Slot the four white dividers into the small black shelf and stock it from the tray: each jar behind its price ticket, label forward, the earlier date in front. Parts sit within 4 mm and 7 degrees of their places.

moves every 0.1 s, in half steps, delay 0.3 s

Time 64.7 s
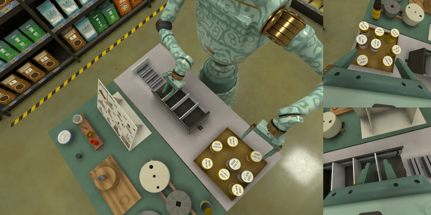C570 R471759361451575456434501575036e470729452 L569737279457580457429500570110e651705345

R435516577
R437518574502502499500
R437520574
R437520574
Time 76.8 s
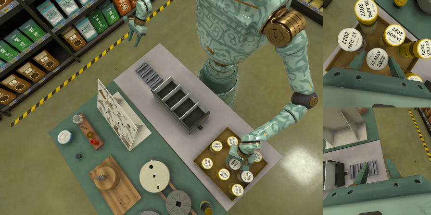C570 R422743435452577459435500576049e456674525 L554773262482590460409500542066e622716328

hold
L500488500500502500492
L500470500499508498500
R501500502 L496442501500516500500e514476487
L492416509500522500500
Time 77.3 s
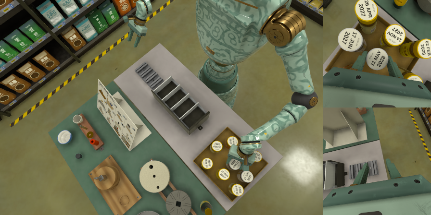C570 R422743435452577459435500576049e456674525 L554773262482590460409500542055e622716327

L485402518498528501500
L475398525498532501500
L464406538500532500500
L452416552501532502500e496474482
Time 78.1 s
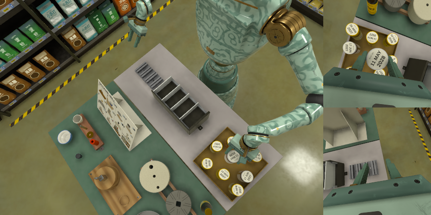C570 R422743435452577459435500576049e456674525 L544742273469590470431500572055e626702319

L427494584500534500500e446536497
L427496584501532502500
L427498584501532502500
L429498583501534502500
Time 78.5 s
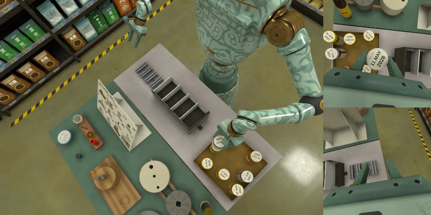C570 R422743435452578459435500576049e456674525 L529738290462590479452501588055e617707317

L429498583501534502500e430532507
L429498583501532502500e426530513
L431498583501532502500e424524513
L431496583501534502500e424520513
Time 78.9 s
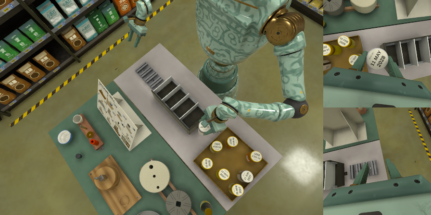C570 R422743435452578459435500576049e456674525 L512738308458590489475500597055e602714318

L431498583500534500500e421516516
L430496581500532500500e420512521
L431496583503532501500
L431498583503532501500
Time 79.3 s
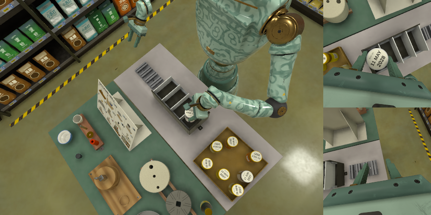C570 R422743435452578459435500576049e456674525 L496739327457590500501500600055e585718321

L433498582501532502500
L432498580501532502500e422502539
L435496577501530502500e426500544
L444496570501526502500
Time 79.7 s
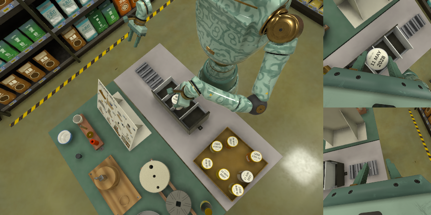C570 R422743435452578459435500576049e456674525 L481739345458590511526500597055e567719327

L454498556500522500500
L466498541500518500500
L479496526503510501500
L493496511503504501500
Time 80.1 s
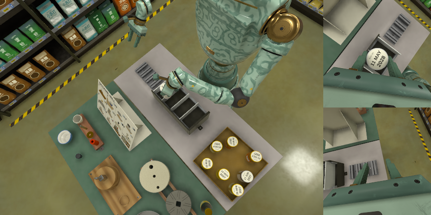C570 R422743435452578459435500576049e456674525 L467740361462590520546500589055e552718336

hold
hold
hold
hold
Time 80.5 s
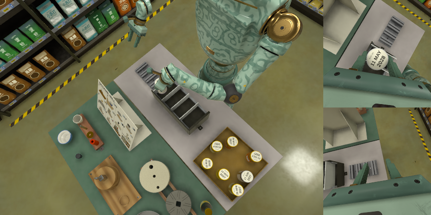C570 R422743435452578459435500576049e456674525 L462740366463590523553500585055e549717338

L501518502
L499542503501498502500
L499556503
L501562502
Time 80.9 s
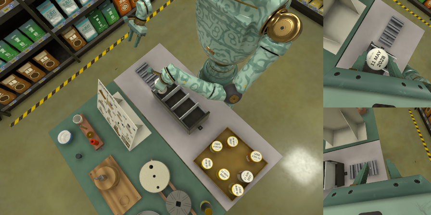C570 R422743435452577459435500576049e456674525 L462742366463590523552500585055e549718338

L503558501
L504546501e510518518
L502528499
L502514499
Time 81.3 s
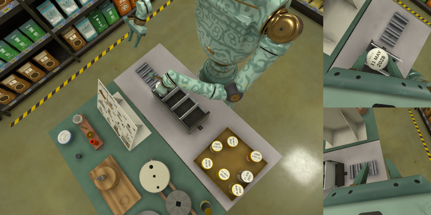C570 R422743435452578459435500576049e456674525 L462755366462590523552500586055e552723342

hold
hold
hold
L502496499
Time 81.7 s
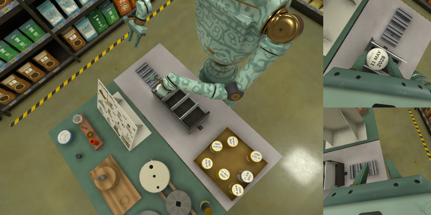C570 R422743435452577459435500576049e456674525 L462759366462590523552500586055e553725344

hold
L500496500
hold
L500500500500500500510
L500500500500500500506
L503498501
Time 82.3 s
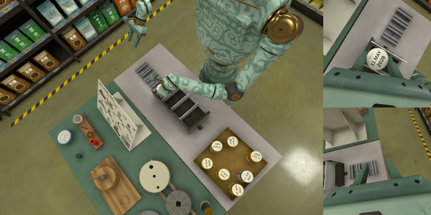C570 R422743435452578459435500576049e456674525 L462759366462590523552500586055e553724343

L503484501500494500500
L502468499499488498500
L506452492499480496500
L515442482499472496500
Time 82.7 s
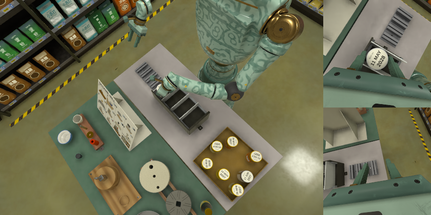C570 R422743435452577459435500576049e456674525 L462758366462590522550500587061e553724343

L532460464499466496500e519498481
L549486445499464496500e539510478
L556502436498462494500
L558506434498462494500
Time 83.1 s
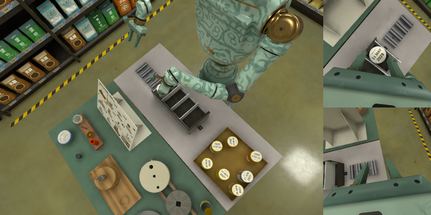C570 R422743435452577459435500576049e456674525 L466748362461591513532500595061e554722340

L558506434498464494500
L558506436501464496500e554504477
L558506436501464496500e553504482
L558506434500464494500e550500481
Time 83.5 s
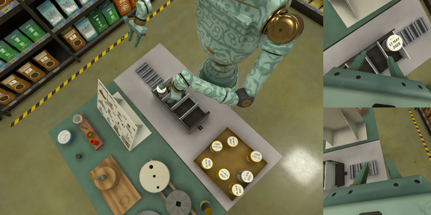C570 R422743435452577459434500576049e456674525 L478748347461592501504500600061e566724333

L558506434500464494500e548496479
L558506436501464496500e548496479
L558506436501464496500e549494481
L558506436501464496500e547490482
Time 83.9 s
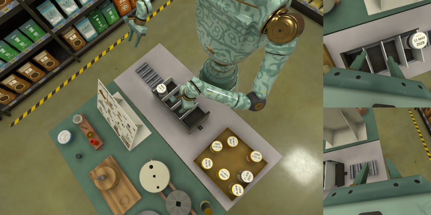C570 R422743435452577459434500576049e456674525 L493750331466594491473500596061e578724329

L558506436502464495500e545488484
L559508438502462495500e544488485
L556506436502464495500e542486488
L558508436502464495500e540486488
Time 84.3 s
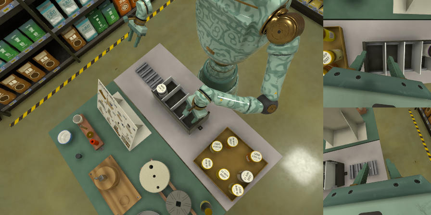C570 R422743435452577459434500576049e456674525 L504751319472595485450499587061e589723325

L558508436501464496500e539486489
L559510438502464495500e537486492
L556510436503464497500
L556510436503464497500
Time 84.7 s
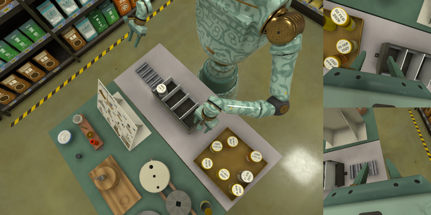C570 R422743435452577459434500576049e456674525 L519753303481596479425500567061e598720323

L559510438503462497500
L559510438503462497500
L557510438503464497500e522490497
L556508436504464499500
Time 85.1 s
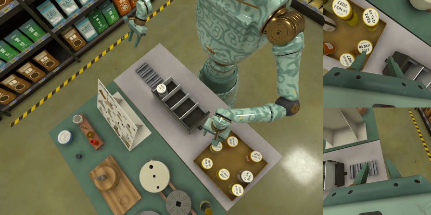C570 R422743435452577459434500576049e456674525 L532756289489597478410500543061e606716321

L558510436504464499500
L557510438504464499500
L557510438502464499500
L556508436502462499500
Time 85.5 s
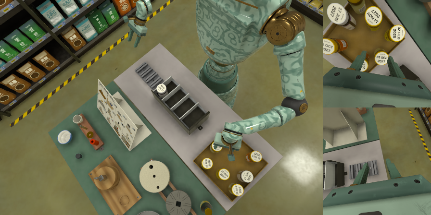C570 R422743435452577459435500576049e456674525 L543758276495598479402499520061e610713319

L559510438504464499500e498494494
L557508438504464499500
L552508442502466499500
L546506448502470499500
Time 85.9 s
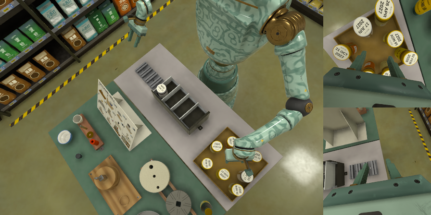C570 R422743435452577459435500576049e456674525 L556760262501598482400500491061e611710318

L537506460502476499500
L528504469500482500500
L515502482
L504500494500498500500
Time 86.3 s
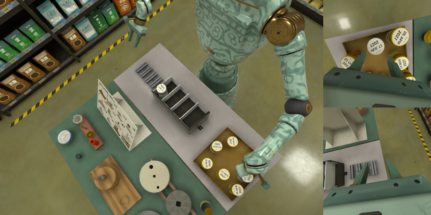C570 R422743435452577459435500576049e456674525 L566762251505599485405500469061e609708316

L500498500
hold
L500500500498500501505
L500510500
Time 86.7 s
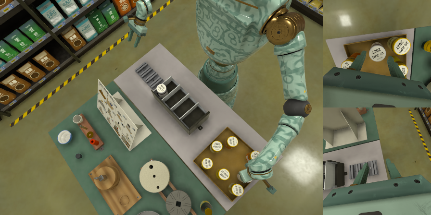C570 R422743435452577459435500576049e456674525 L568763249505599486406500465061e608708315

L501522497
L499534498
L499538498
L500534500
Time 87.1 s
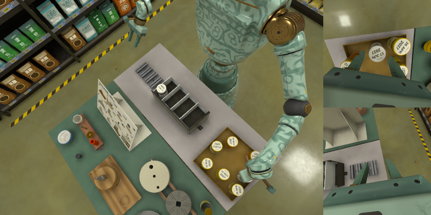C570 R422743435452577459435500576049e456674525 L568765249505599485406500465066e608708316

L500526500
L500514500
L500504500
hold
